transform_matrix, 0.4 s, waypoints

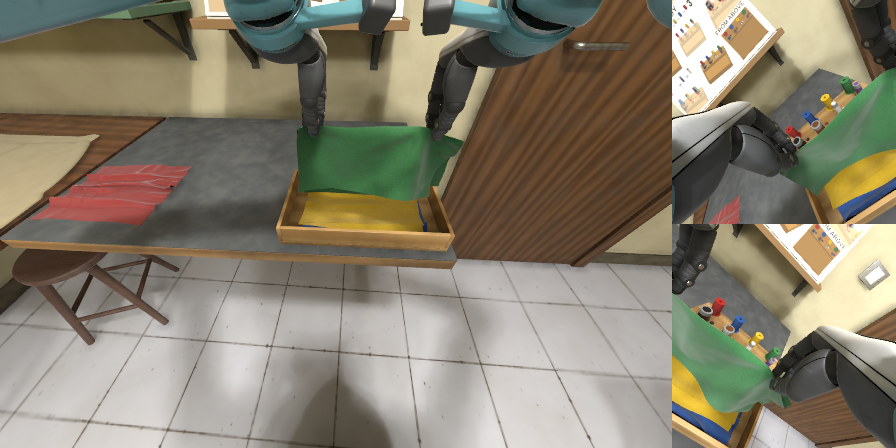R 592 -114 212, 13 0 -99, 99 0 13, 0, tips 16 40 124, 22 54 125, 4 53 124. L 592 62 212, 13 0 -99, -99 0 -13, 0, tips 16 -40 124, 21 -54 125, 4 -53 124. Base. Head 4 46. Camera 260 6 352, 69 5 -72, 7 -100 0
right matrix: 0.003 0.991 0.132 0.592 1.000 -0.004 0.003 -0.114 0.003 0.132 -0.991 0.212; gripper: 0.000; thumb: 0.016 0.040 0.124; index: 0.022 0.054 0.125; middle: 0.004 0.053 0.124
left matrix: 0.003 -0.991 0.134 0.592 -1.000 -0.004 -0.004 0.062 0.005 -0.134 -0.991 0.212; gripper: 0.000; thumb: 0.016 -0.040 0.124; index: 0.021 -0.054 0.125; middle: 0.004 -0.053 0.124
base: 0.000 0.000 0.000
head: 0.071 0.804

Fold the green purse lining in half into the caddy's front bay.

right matrix: -0.014 0.998 0.069 0.584 1.000 0.014 0.000 -0.110 -0.001 0.069 -0.998 0.183; thumb: 0.017 0.041 0.123; index: 0.021 0.052 0.125; middle: 0.004 0.052 0.124
left matrix: 0.008 -0.998 0.070 0.581 -1.000 -0.008 -0.004 0.066 0.004 -0.070 -0.998 0.184; thumb: 0.017 -0.041 0.124; index: 0.021 -0.052 0.124; middle: 0.004 -0.052 0.123
head: 0.070 0.804
